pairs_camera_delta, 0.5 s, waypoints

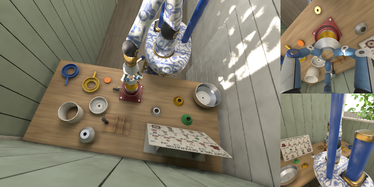R -57 -100 790, -6 38 92, 25 90 -36, 35, tips 0 -25 132, 22 14 133, -21 14 132. Base. Camera 942, 6 -39 -92

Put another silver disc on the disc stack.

position x=-1 y=+12 z=+32 rotation rx=+0.0 ry=-0.1 rz=+0.0 grip=-15 thumb thumb_x=+0 thumb_y=+5 thumb_z=-3 index index_x=-6 index_y=-5 index_z=-4 middle middle_x=+7 middle_y=-2 middle_z=-4 | base forward=+0 left=+0 turn_left=+0.0
